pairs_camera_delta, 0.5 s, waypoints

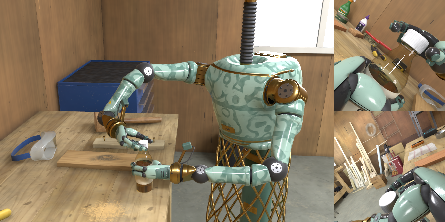R -61 101 1012, 93 33 -16, -27 32 -91, 25, tips 14 13 104, 14 64 105, 5 37 55. L -93 163 1062, -70 -18 69, 71 -21 67, 13, tips 16 -23 101, 17 -53 101, 3 -44 101. Camera 581, 0 -94 -33

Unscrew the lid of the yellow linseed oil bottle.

R: position x=+0 y=+1 z=-1 rotation rx=+0.0 ry=+0.0 rz=-0.1 grip=+2 thumb thumb_x=-1 thumb_y=-1 thumb_z=+0 index index_x=-1 index_y=+3 index_z=+1 middle middle_x=-1 middle_y=+0 middle_z=+13 | L: position x=+0 y=+6 z=+2 rotation rx=+1.1 ry=+0.1 rz=-0.4 grip=-13 thumb thumb_x=+2 thumb_y=-34 thumb_z=-15 index index_x=+0 index_y=+16 index_z=-5 middle middle_x=+1 middle_y=+8 middle_z=-4
